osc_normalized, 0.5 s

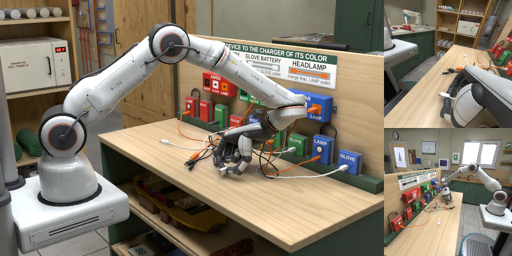R 524 -105 10, -44 1 -90, -3 100 2, 0, tips 26 53 154, 26 81 156, 9 64 89, -14 61 80, -31 60 72. Base. Camera -312 -1111 570, 55 78 -30, 81 -58 -2

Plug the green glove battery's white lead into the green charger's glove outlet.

[-0.013, 0.000, 0.045, 0.000, 0.000, 0.000, 1.00, -0.006, -0.057, 0.029, -0.010, 0.051, 0.029, 0.000, -0.004, -0.005, 0.001, -0.001, -0.001, -0.005, 0.006, -0.011, 0.000, 0.000, 0.000]
